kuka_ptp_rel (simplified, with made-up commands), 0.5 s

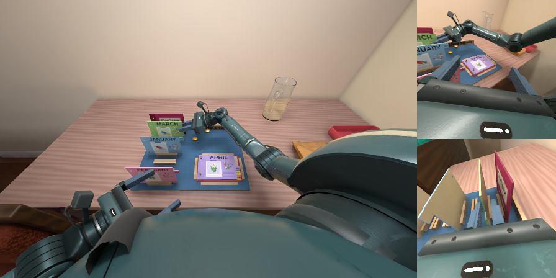R joints 35 20 -15 59 -88 63 -78, 624 -149 871, 42 84 -33, 89 -45 0, 20. L joints 18 55 -56 142 -136 19 1, 295 3 983, 32 -93 -20, -95 -33 1, 110. Torso joints 404. Base. Head -27 46. Camera 101 -36 1332, 62 -31 -72, -45 -89 0

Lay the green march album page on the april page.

R: PTP_REL {A1 0.85, A2 -1.14, A3 -0.57, A4 -1.73, A5 -0.26, A6 -0.70, A7 -0.75}
R: GRIP(12.2)
